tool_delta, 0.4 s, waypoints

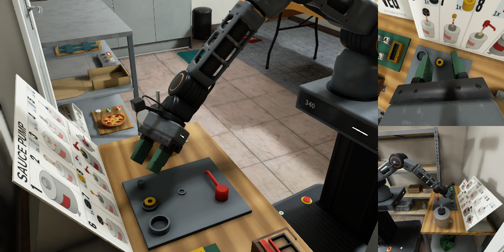R -102 456 573, -50 64 -58, -76 0 66, 42. Camera 577, -1 54 84, 100 2 0

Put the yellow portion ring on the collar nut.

R471483552500516499500
